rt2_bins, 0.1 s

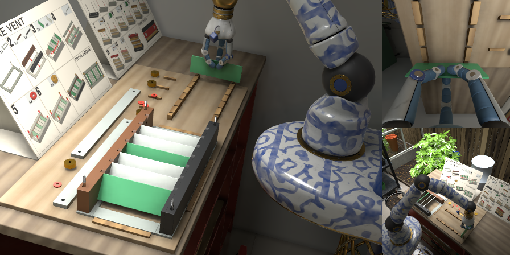R 420 -332 82, 0 0 -100, 87 -50 0, 5, tips 0 -11 147, 10 5 147, -8 5 147. Camera 147 1092 707, 19 -84 -51, -96 -28 9

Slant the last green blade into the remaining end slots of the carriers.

0 128 132 137 130 127 128 255 128 128 128 128 128 128 128 128 128
